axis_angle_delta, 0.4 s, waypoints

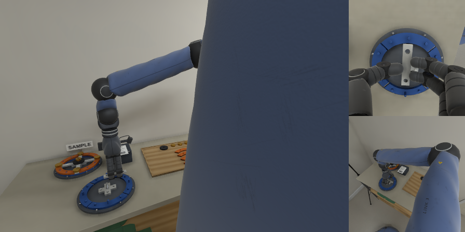R 695 136 77, 0 0 -100, -99 14 0, 11, tips 0 -18 159, 15 15 160, -15 15 160. Base. Camera 64 229 491, 82 -51 -26, -53 -85 -1

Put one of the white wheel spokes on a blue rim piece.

position: 0.8 8.6 -1.4; rotation: 0.56 -0.83 0.04 0.6; gripper: 0.0; thumb: 0.0 0.8 -0.5; index: 0.0 -0.5 -0.3; middle: 0.0 -0.5 -0.3
base: 0.0 0.0 0.0
